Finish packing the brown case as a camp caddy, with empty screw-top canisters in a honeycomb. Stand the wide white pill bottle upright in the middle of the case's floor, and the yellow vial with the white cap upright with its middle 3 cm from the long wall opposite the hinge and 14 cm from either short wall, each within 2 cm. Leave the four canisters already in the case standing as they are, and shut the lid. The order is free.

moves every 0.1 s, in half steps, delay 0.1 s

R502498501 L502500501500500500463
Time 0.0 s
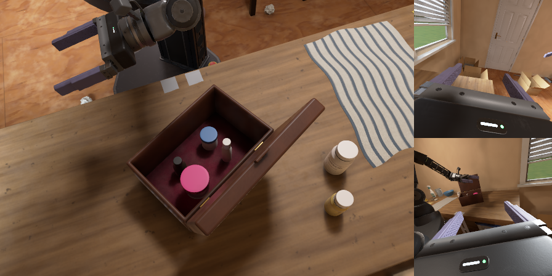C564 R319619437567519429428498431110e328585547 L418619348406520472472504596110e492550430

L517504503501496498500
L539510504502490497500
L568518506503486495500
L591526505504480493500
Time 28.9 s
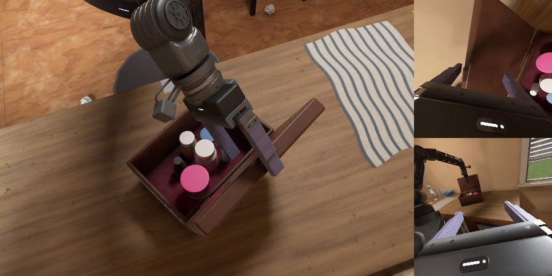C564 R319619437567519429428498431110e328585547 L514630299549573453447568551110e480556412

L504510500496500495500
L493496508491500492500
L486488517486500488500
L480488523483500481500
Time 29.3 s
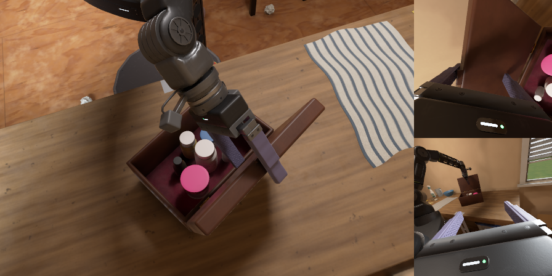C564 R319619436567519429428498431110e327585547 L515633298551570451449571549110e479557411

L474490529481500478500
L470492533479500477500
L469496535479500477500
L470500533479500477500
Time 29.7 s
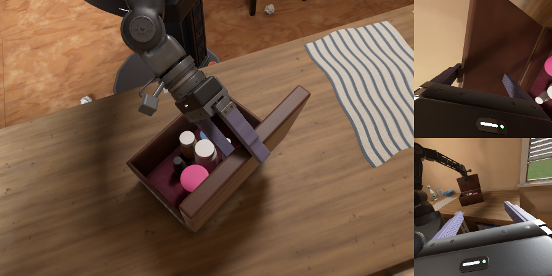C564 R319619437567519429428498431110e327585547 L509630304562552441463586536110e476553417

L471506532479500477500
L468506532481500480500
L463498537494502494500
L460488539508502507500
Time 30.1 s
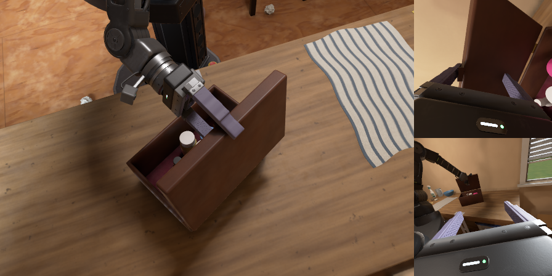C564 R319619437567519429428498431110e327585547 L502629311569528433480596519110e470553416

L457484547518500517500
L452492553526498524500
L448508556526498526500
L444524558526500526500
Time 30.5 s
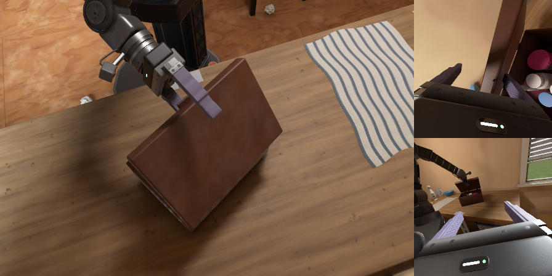C564 R319619437567519429428498431110e327585547 L492627321565542437470591529110e476549425

L445542556523500524500
L450558552522498522500
L460572542521500519500
L471580532520500518500
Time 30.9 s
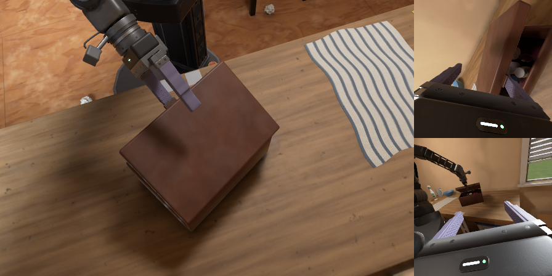C564 R319619437567519429428498431110e327585547 L480637332556563446455578544110e479547429

L484578521511498513500
L491566511504500505500
L497550505
L501536503
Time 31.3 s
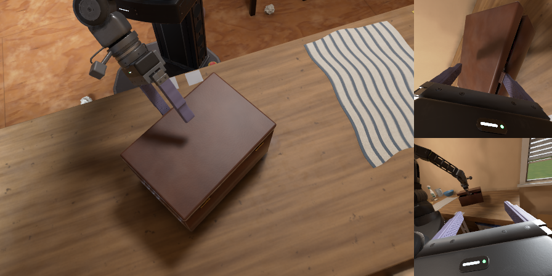C564 R319619437567519429428498431110e328585547 L475653337550572451449570550110e474549424

L503528502
L503522502e482504492
L502514501
hold
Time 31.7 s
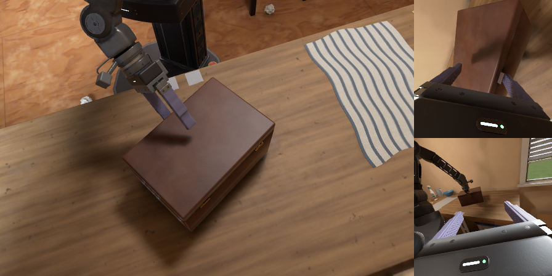C564 R319619437567519429428498431110e328585547 L475660337550572452449570550110e470550421

hold
hold
L490488513
L479474525
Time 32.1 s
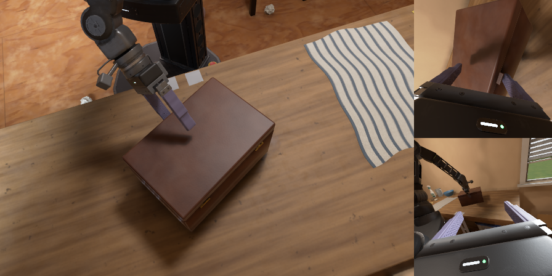C564 R319619437567519429428498431110e327585547 L474661337550572452449570550110e469551420

L471456532
L469444535
L468438537
L470440533
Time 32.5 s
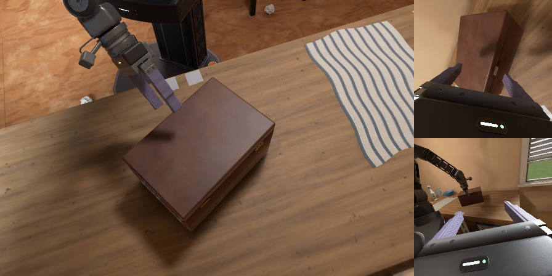C564 R319619437567519429428498431110e327585547 L467650344550572451449570550110e474548427

L476450526
L484466516
L493482508
hold
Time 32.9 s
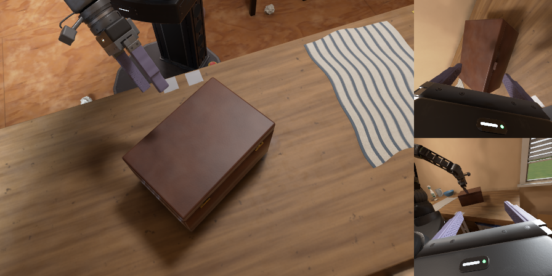C564 R319619437567519429428498431110e327585547 L462641349550572451449570550110e479546432

L502500501
hold
hold
hold
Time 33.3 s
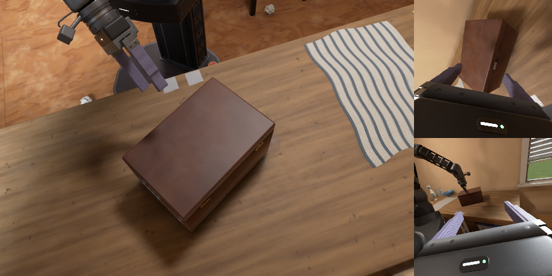C564 R319619437567519429428498431110e327585547 L462641349550572452449570550110e479546432

hold
L503500499
hold
hold
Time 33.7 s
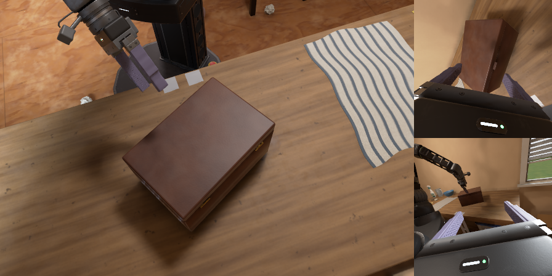C564 R319619437567519429428498431110e327585547 L462641349550572452449570550110e479546432

hold
hold
hold
hold
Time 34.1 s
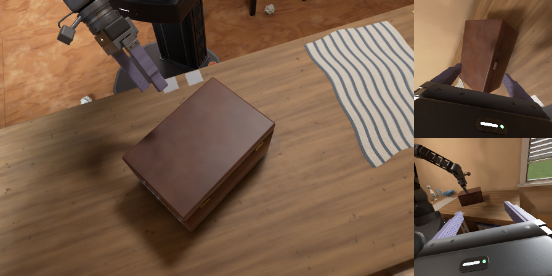C564 R319619437567519429428498431110e328585547 L462641349550572452449570550110e479546432

done
